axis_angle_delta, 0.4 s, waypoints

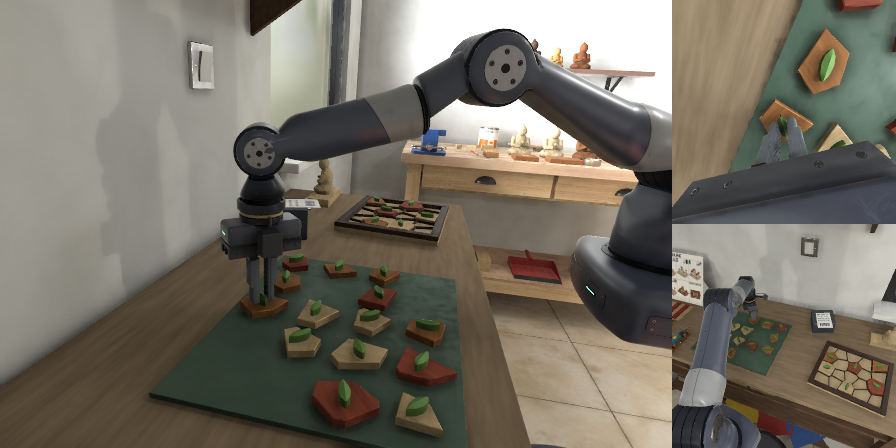R 678 242 36, 0 0 -100, -70 -71 0, 13. Base. Camera 424 788 344, 24 -92 -30, -96 -26 5

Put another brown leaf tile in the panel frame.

position: 0.0 0.1 1.4; gripper: 0.0
base: 0.0 0.0 0.0
